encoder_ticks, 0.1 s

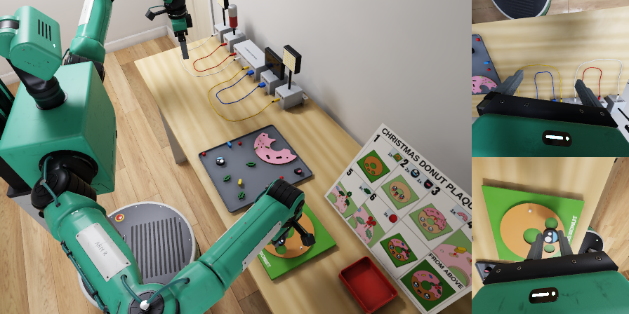R joints 105 60 -111 101 -84 82 95, 580 -377 71, 0 0 -100, -84 -55 0, 31. L joints 147 69 -123 122 116 -98 49, 421 353 260, 0 0 -100, 0 100 0, 110. Torso joints 563. Base. Camera 425 -756 925, 9 63 -77, 98 -21 -6
3248,2736,788,3193,1094,2976,3129,31,3720,2836,644,3440,3372,934,2609,110,563,0,0,2048

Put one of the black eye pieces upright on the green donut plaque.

3233,2742,782,3179,1084,2964,3190,20,3719,2836,644,3440,3372,934,2609,110,563,0,0,2048
